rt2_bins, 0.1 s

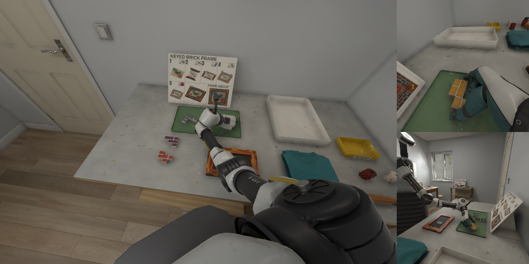R 539 -502 19, 50 -40 -77, -62 -78 0, 62, tips 15 -5 124, 16 100 126, 6 43 74, -10 40 66, -21 39 60. Base. Camera 73 -41 663, 56 -31 -77, -48 -88 1

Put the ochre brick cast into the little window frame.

0 128 128 128 128 128 128 111 128 128 128 128 128 128 128 128 128 128 128 128 128 128 128 128 128 128
